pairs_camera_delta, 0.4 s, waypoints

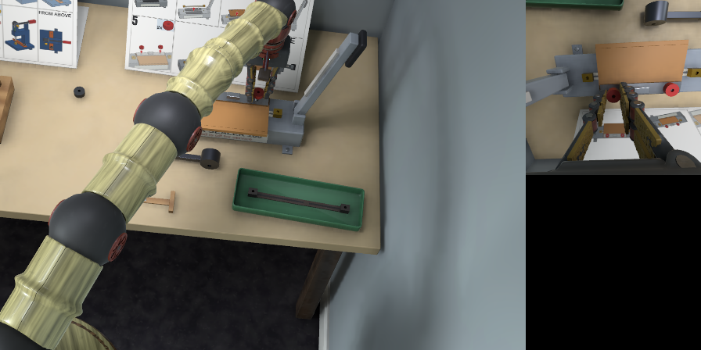R -8 -192 1909, -12 49 86, -99 -11 -7, 23. Camera 1665, 11 -49 -86

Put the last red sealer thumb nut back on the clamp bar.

position x=-2 y=+4 z=+6 rotation rx=-0.4 ry=+0.1 rz=-0.1 grip=-7
